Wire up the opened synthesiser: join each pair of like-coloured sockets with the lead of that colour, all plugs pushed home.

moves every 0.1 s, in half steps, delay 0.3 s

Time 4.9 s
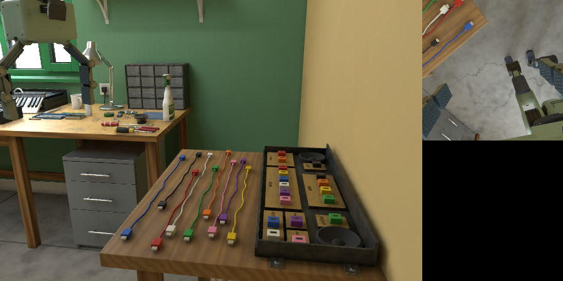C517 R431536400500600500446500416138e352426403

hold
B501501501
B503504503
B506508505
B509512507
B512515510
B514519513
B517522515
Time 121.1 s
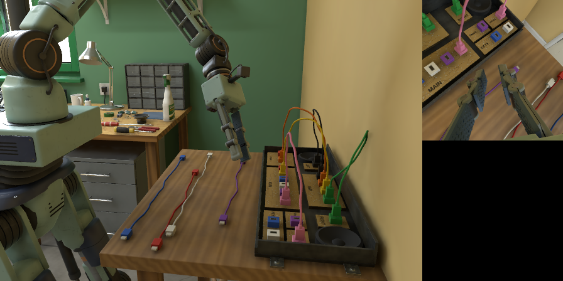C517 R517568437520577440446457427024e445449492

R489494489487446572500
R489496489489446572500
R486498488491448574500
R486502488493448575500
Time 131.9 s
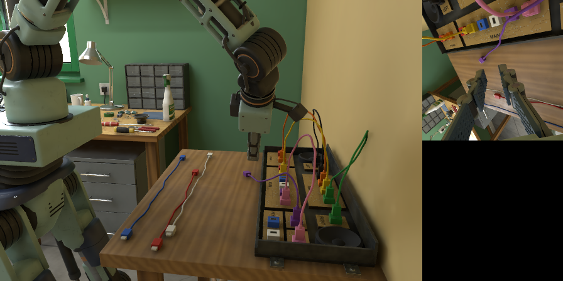C517 R525567440503577563474562426024e458455410

R510554561497542569500
R504574546495534553500
R498576529495526537500
R496562517497516523500
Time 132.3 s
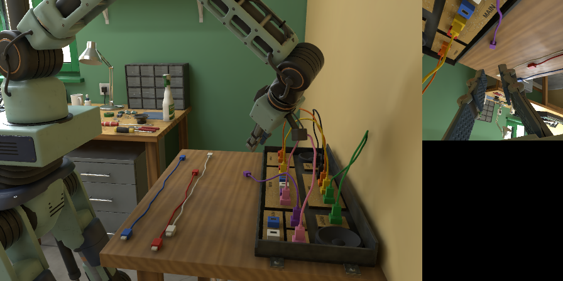C517 R529569457481569569420530448024e473468421

R495540509498510512500
R498516502
R500502500
hold
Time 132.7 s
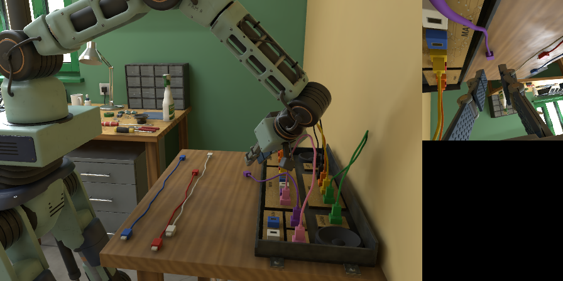C517 R529584464473565571407501464024e482482425

hold
hold
R498510512496502499500
R493522525492504497500
R492524531491502495500
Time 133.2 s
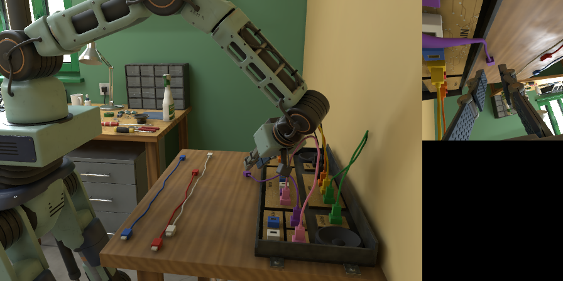C517 R529587464474565572406499466024e482483425

R493522525494502497500
R494520519496502499500
R494518517
R494516517
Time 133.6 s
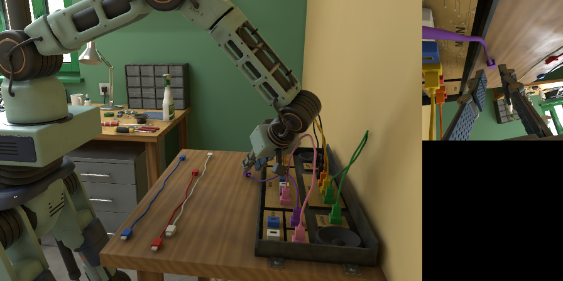C517 R528590469476568569405500468024e482480428

R496514515
hold
R500502502500500500476
hold
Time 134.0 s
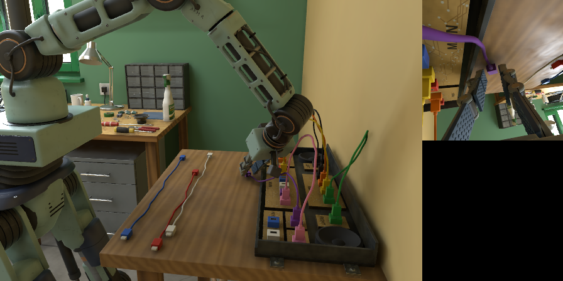C517 R527594473477570568405500468024e482481430

hold
hold
hold
hold
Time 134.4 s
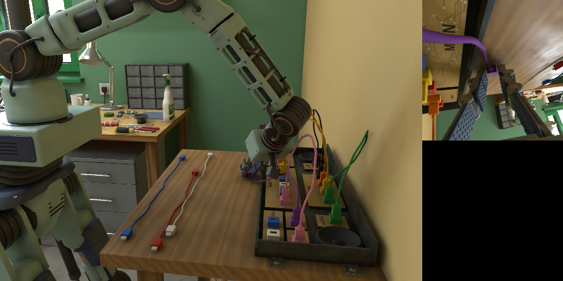C517 R526595474477570568405500468016e483481430

hold
hold
R498476500484502502500
R498450498468506502500
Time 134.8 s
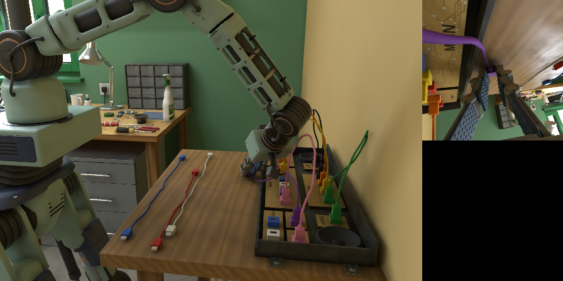C517 R526595474477570568405500468015e483481430

R497436494456506502500
R498440486448508505500
R499456476446510503500
R500472466444512501500
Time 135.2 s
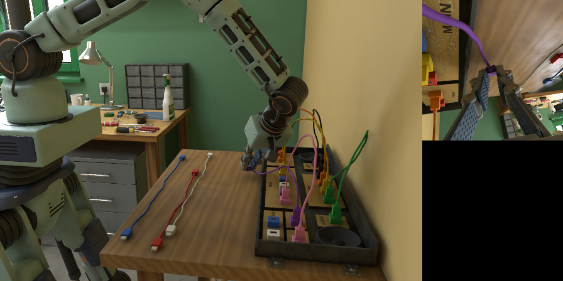C517 R526588473479579557404495472015e480473435

R499484458444512501500
R500492456445512499500
R502494453445512497500
R500494454445512495500
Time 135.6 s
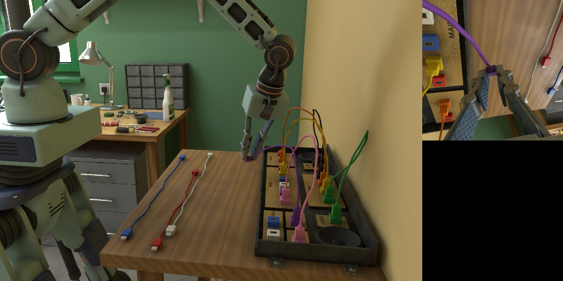C517 R526579467481595524402484484015e471458453

R500494454445512493500
R498494454444512491500
R498492452444512491500
R504494453444512491500
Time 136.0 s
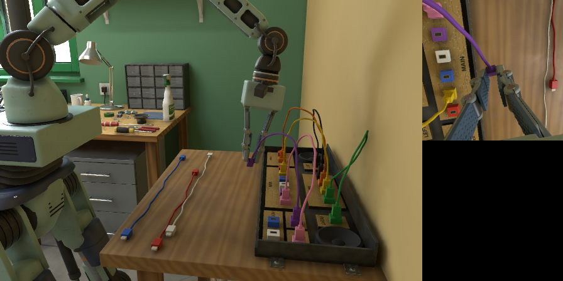C517 R527577457484598486401484500015e467457470

R525500455450510490500
R545508458458506489500
R559516470475504493500
R566520480
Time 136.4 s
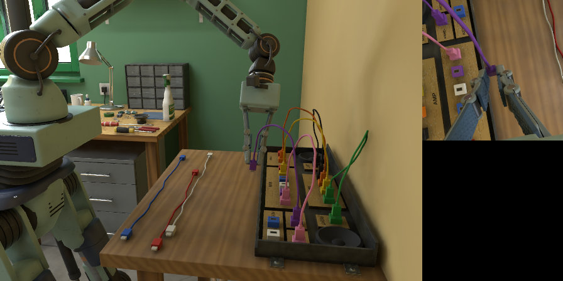C517 R527575447488586450401494513015e464463487

R559516487
R547512492
R526506497
hold
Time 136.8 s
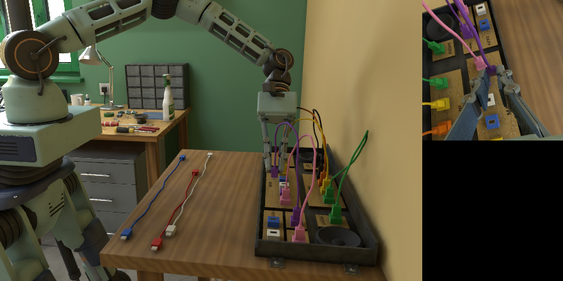C517 R540578441490578438401500517015e470478492

hold
hold
hold
R500510500
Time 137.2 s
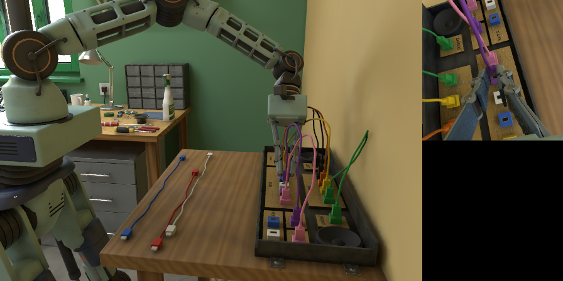C517 R545579441490578438401500516015e474483489

R500520502
R500524502498500500500
R500520500
R500514500
R500512500
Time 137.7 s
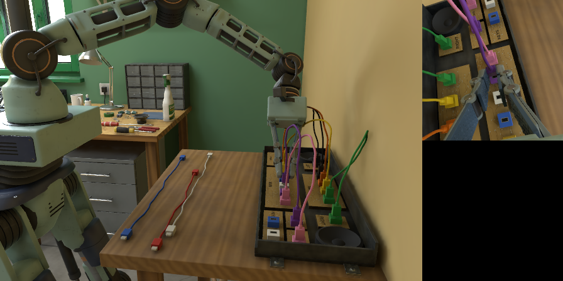C517 R545581441490578438401501516015e475485489

R500514500
R500518500
R500522500
R500526500
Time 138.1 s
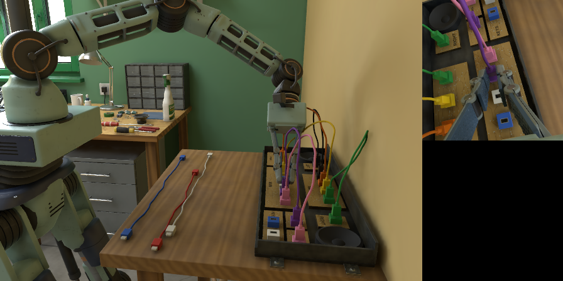C517 R545584441490577437401501516015e475487490

R500532500
R500536498
R500532498
hold
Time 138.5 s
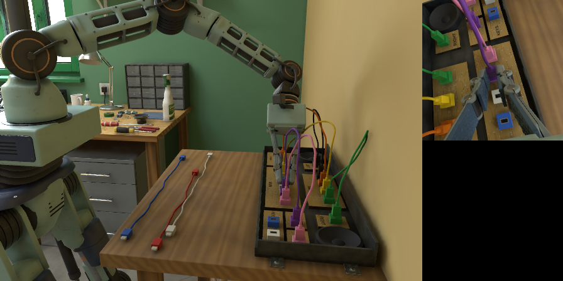C517 R545585441490576436401501516015e476489490

hold
R500520498
R500514498
R500508498
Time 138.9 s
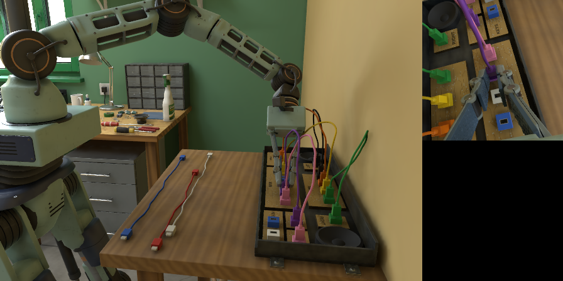C517 R545586441490576436401501516015e476490490

R500502498504500501510
R500502498504500501509
hold
hold
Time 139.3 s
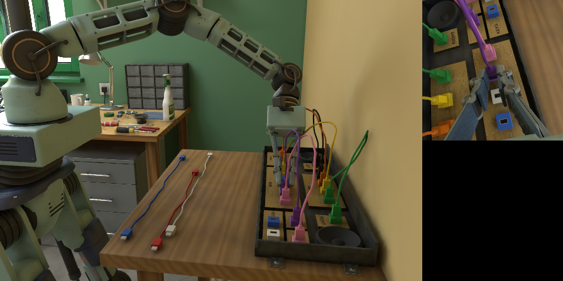C517 R545586441490577437401501516015e476489490

R500496502500500498500
R501484506499498496500
R499470510499496492500
R497462510498494488500
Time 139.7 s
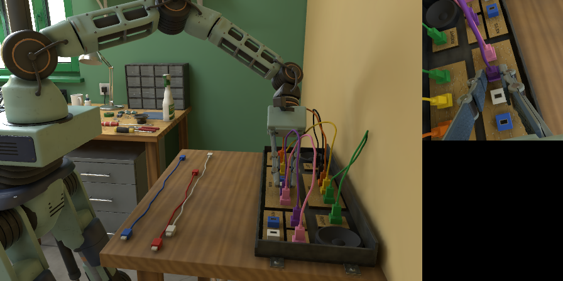C517 R545587441490578438401500516024e476488489

R496460513498492484500
R488460518498482472500
R474458521497470462500
R448466521498468470500
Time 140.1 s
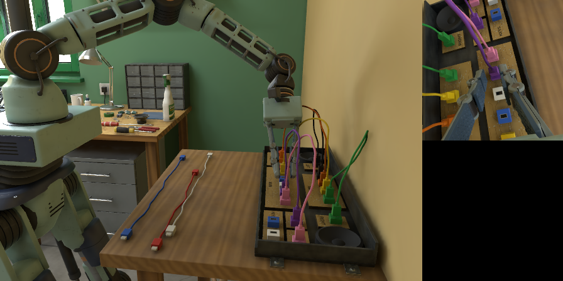C517 R545580443498577437401508513024e472482493

R432476519500468484500
R419484514498468496500
R414486509493466509500
R421490494482456533500
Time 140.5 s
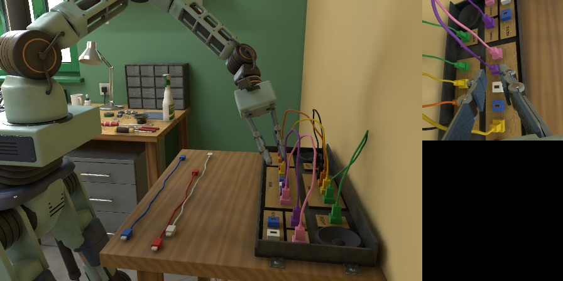C517 R537572447528574439405529492024e453467504

R433492478470448552500
R446494469466444563500
R451494466468444567500
R453494464469444570500
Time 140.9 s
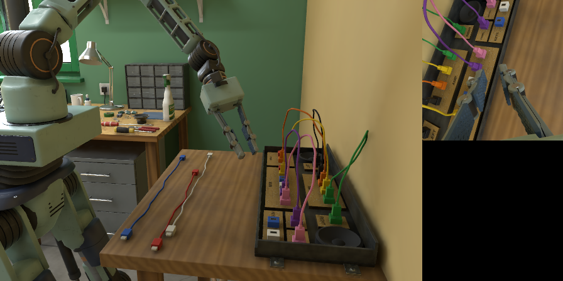C517 R520569447536574443409514461024e436456507

R455494463471446570500
R455496463475446570500
R455496465479446571500
R453494466481444573500
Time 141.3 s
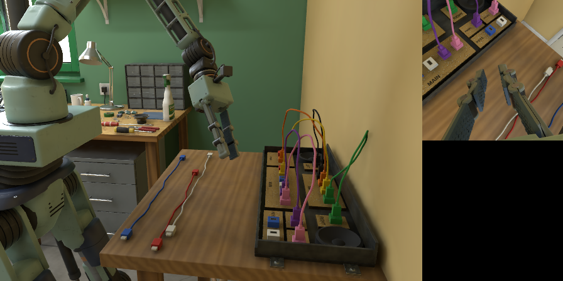C517 R509568440523575438440461431024e438448497

R453494466483444575500
R453496466485446574500
R453496464485446576500
R455496465489448576500
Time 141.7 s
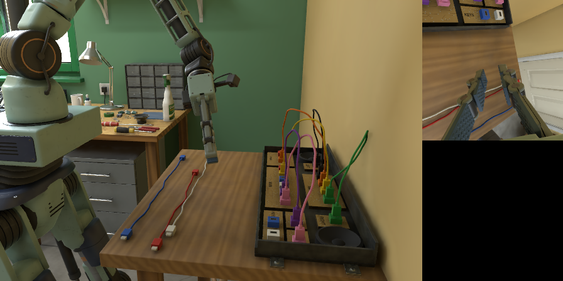C517 R499567433510573433500432426024e441443487

R455502465494448577500
R457518463496448577500
R463538464497450575500
R474562469500456563500
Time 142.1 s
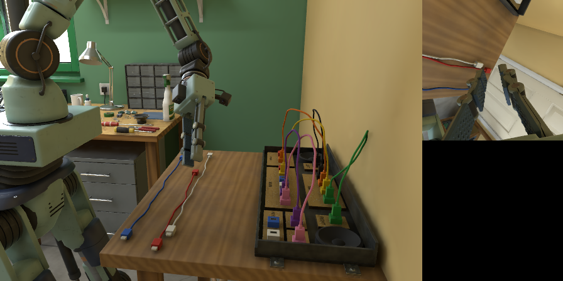C517 R489566425497569428563445445024e445442479

R484576472502464548500
R491570479502474534500
R496554486503482522500
R499532494501490510500
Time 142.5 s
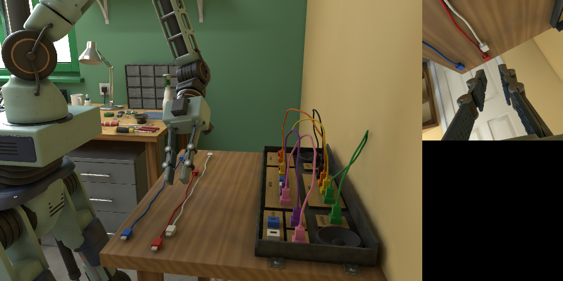C517 R482576418489565425596487474024e455447476

hold
hold
hold
hold
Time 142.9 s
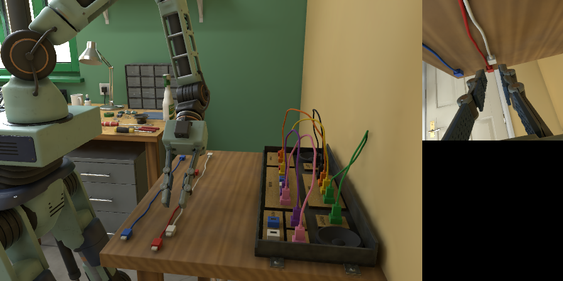C517 R481586415488564424599501485024e464457478

hold
R498506482
R498512466500502500500
R497516462500504502500
R500518470
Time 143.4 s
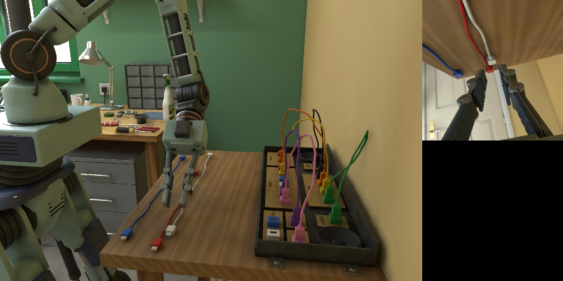C517 R481585415488564424599500485024e463457478

R499522480500502500500
R499524490
R499522494
R500518498
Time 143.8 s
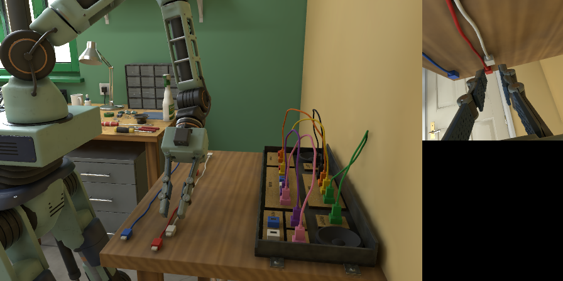C517 R481589408486564424599501484024e467460476

R500512498
R500504500502500500476
R500504500
hold
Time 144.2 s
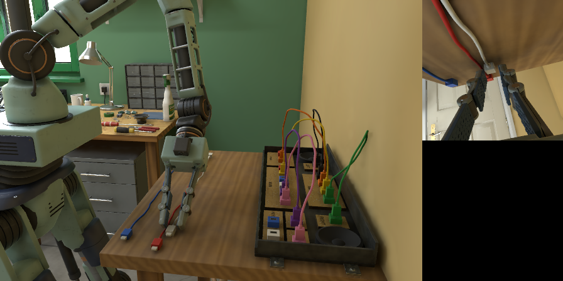C517 R480593406486564424599501483024e470465477

hold
hold
hold
hold
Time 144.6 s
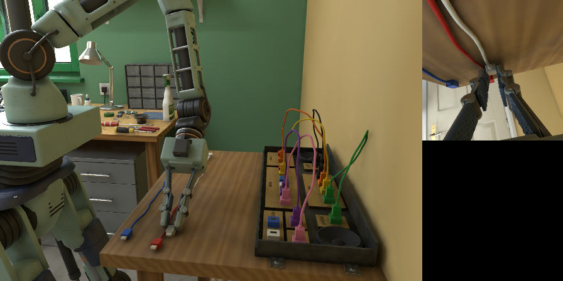C517 R480594406486564425598501483015e470465476

hold
R504478501516498496500
R506454501531498494500
R505440495545500492500
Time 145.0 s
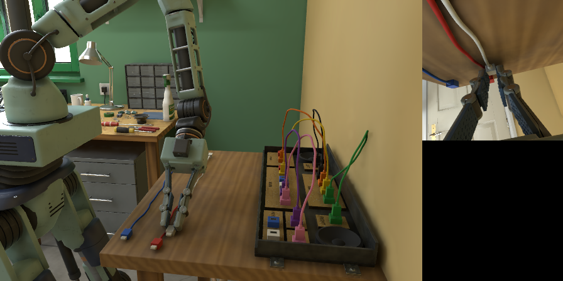C517 R480594406486564424598501483015e470465476

R511442493553502491500
R524456485557502491500e421422367
R536474479556500493500e441458381
R545486476555500491500e459484384
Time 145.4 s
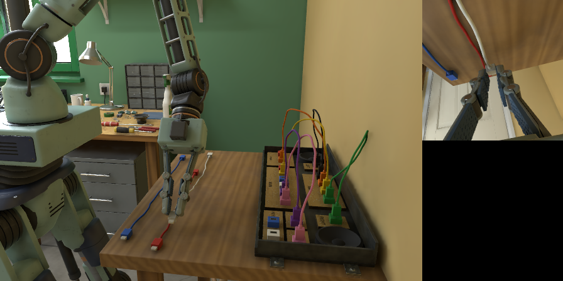C517 R481584406490582443599501484015e461448463

R547492474557500491500e473502384
R547494472559500489500e483516385
R549494474559500489500
R549492476557500489500
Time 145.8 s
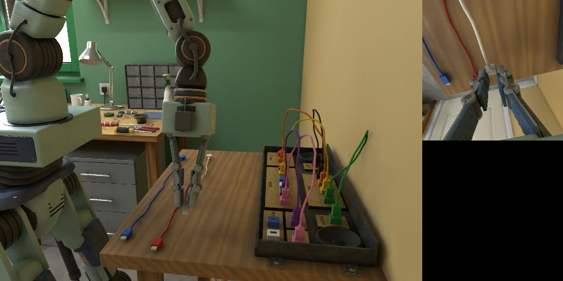C517 R489579402495598481599502483015e447437436

R549492476559500489500
R549492476559500489500
R551492473557500489500
R563500474551500490500
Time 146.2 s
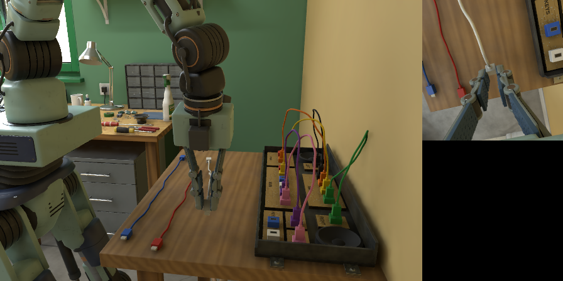C517 R499578396502597522599502484015e445443411

R574508477541502493500
R576516482524502495500
R573522487
R562518492
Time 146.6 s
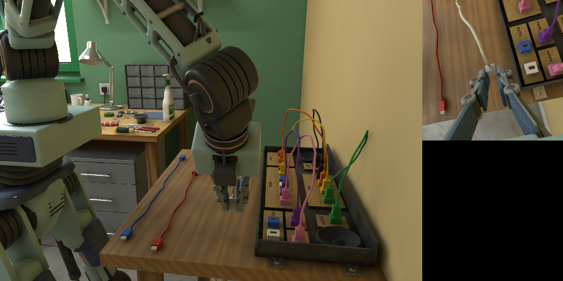C517 R512577390508581558599501484015e446462388

R550512496
R526506497
hold
R500500500
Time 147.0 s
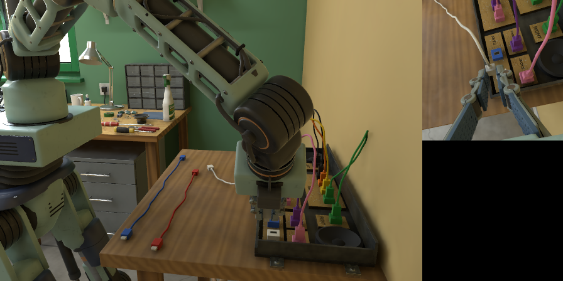C517 R526581388510577563599500484015e454480383

hold
hold
hold
hold
R500512498502500502500
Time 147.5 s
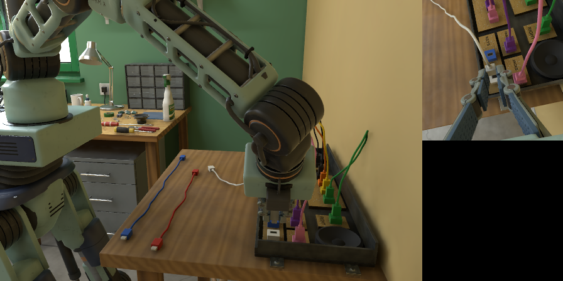C517 R529581387510577563599500484015e456483384

R498522498504500501500
R498524498
R500518498
R502514500
R502514500
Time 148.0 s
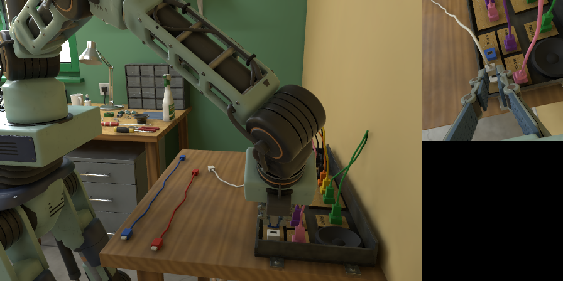C517 R528583387509576564599501484015e457485383

R500514500
R500518500
R500522500
R500528500
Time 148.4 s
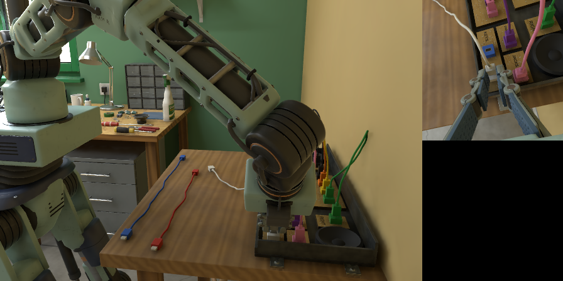C517 R528586387510576564599501484015e458488382

R500532500
R500534500
hold
hold
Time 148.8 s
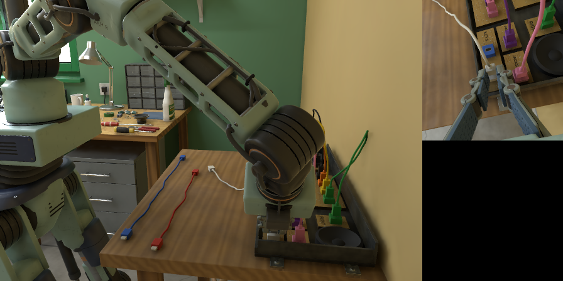C517 R528587387510575566599501484015e458490382

hold
R500520500
R500514500
R500508500
R500504500498500502510
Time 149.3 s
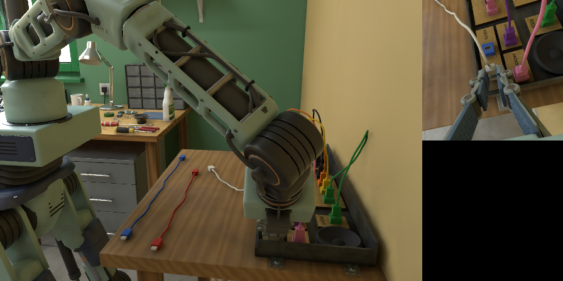C517 R528588387510575566599500484015e458491382

R500502500498500502509
hold
hold
R500498500498500498500
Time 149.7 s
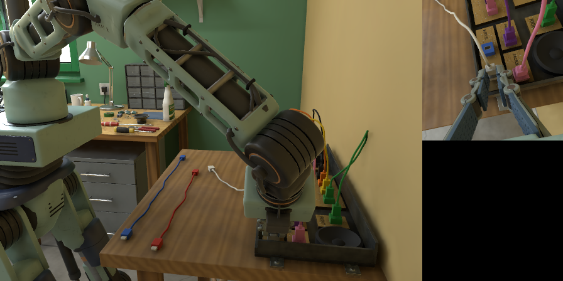C517 R528588387510575565599501484016e458490382

R499484496497502494500
R497468492499504492500
R493460489498506488500
R493460489496508484500
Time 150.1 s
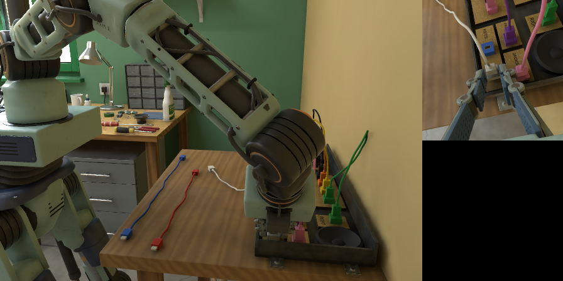C517 R528589387510576564599501484024e458489382

R485458490493520473500e429414495
R470456490489532463500
R445460495490538471500
R428470507496540486500
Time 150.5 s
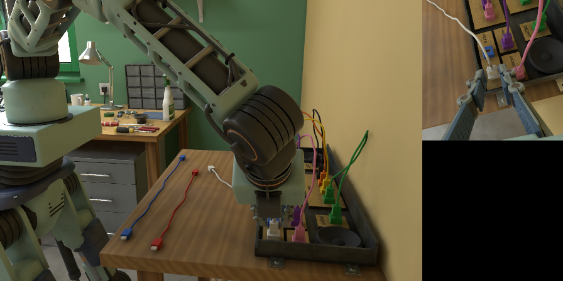C517 R527581385519576562598492480024e451479381

R432482539509544511500
R448486569525548535500
R471490592537548552500
R487494604542546561500
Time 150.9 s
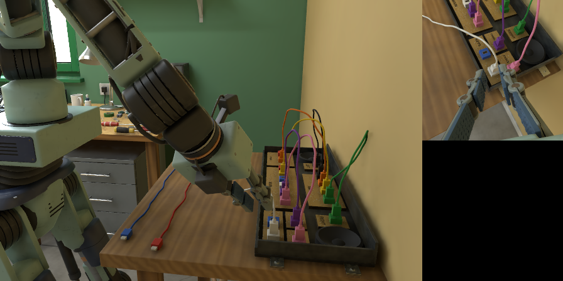C517 R517573384549573548585471456024e428459381

R493496608541544567500
R494494614539546570500
R496492609533546568500
R495492605529546571500
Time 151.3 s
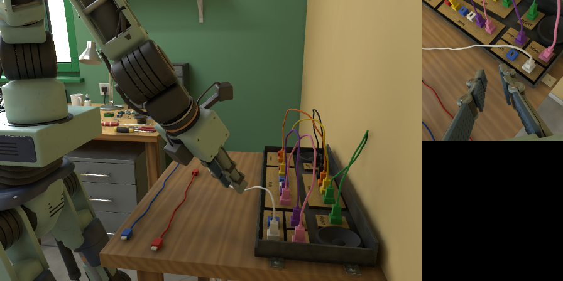C517 R509570402541577548566511426024e431447394

R495492607525548573500
R494494610522548576500
R493494606517548574500
R495492607514548577500
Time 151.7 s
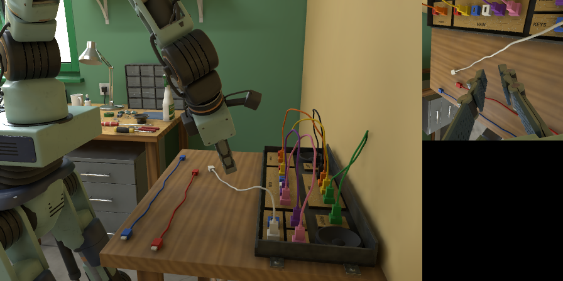C517 R508568425519580557520554418024e443445408

R495494605510546575500
R493500606506544578500
R494520594501542574500
R494542581498540567500
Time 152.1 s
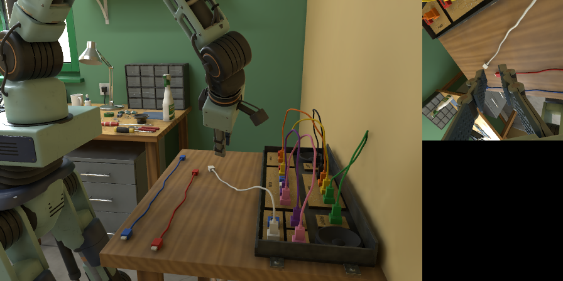C517 R507567448497576565459558430024e454446420

R494562563497534555500
R493572541495526541500
R495570523496520529500
R496558513496514519500
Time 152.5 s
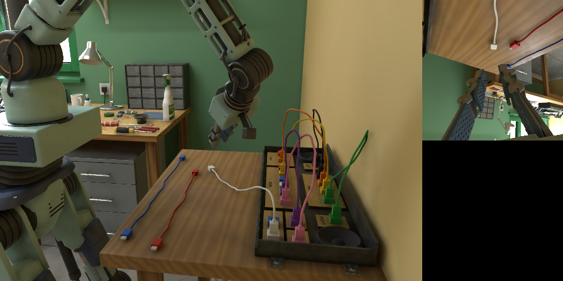C517 R506571469479568570416523451024e466454429

R497532506497508508500
hold
hold
hold
